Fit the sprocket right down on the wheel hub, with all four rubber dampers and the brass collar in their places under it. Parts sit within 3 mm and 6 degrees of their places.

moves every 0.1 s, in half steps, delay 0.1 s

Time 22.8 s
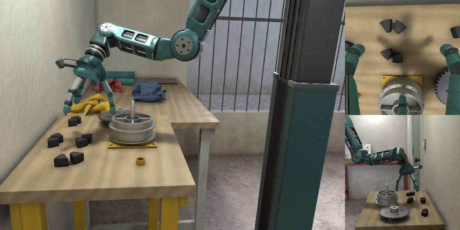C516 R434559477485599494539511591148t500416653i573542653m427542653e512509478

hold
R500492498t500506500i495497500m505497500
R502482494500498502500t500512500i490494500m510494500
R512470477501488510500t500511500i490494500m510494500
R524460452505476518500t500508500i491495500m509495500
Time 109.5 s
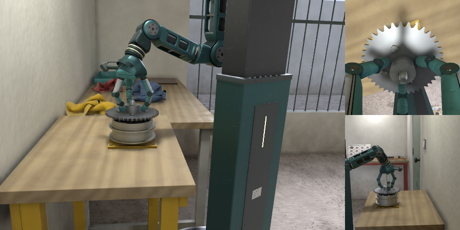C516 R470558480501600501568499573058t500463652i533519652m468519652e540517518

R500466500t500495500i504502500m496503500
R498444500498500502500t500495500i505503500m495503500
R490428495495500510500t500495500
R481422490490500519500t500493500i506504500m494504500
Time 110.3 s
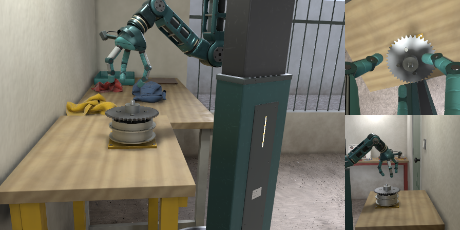C516 R465536477483598491567519572086t500449652i544525653m456525652e538517517

R496486498t500494500i506503500m494503500
R498494500
R498498500
hold
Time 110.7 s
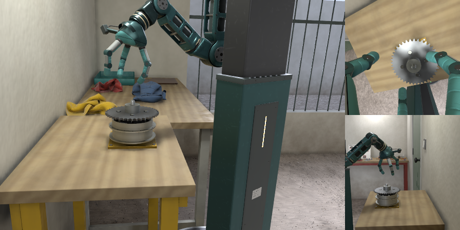C516 R464533476478597487566524571099t500442652i550529653m450529652e539517517

hold
hold
hold
hold
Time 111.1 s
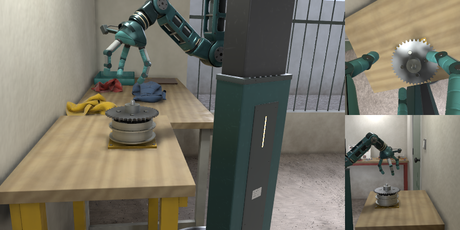C516 R464533476478597488566524571099t500442652i550529653m450529652e539517517

hold
hold
hold
hold
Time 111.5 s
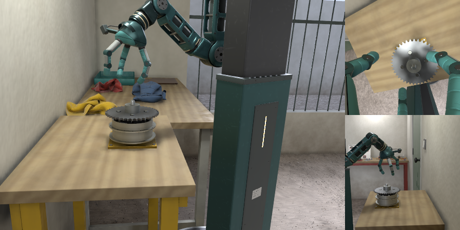C516 R464533476478597488566524571099t500442652i550529653m450529652e539517517

done
